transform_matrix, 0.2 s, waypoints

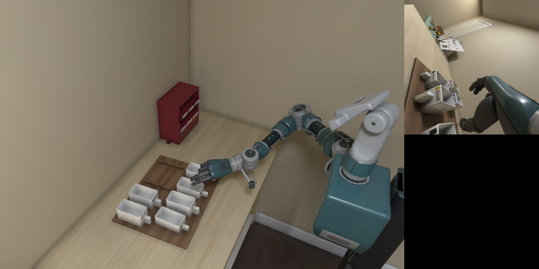R 545 -6 140, 72 27 -64, 22 78 58, 66, tips 15 6 124, 24 88 126, 6 87 125, -10 41 66, -21 39 60. Base. Camera 188 736 1050, 33 -70 -63, -89 -45 2
matrix: -0.657 0.221 0.721 0.545 0.563 0.780 0.273 -0.006 -0.502 0.585 -0.637 0.140; gripper: 0.066; thumb: 0.015 0.006 0.124; index: 0.024 0.088 0.126; middle: 0.006 0.087 0.125; ring: -0.010 0.041 0.066; little: -0.021 0.039 0.060
base: 0.000 0.000 0.000

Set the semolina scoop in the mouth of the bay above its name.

matrix: -0.542 0.457 0.705 0.533 0.771 0.604 0.201 0.012 -0.334 0.653 -0.680 0.136; index: 0.024 0.087 0.126; little: -0.021 0.039 0.059
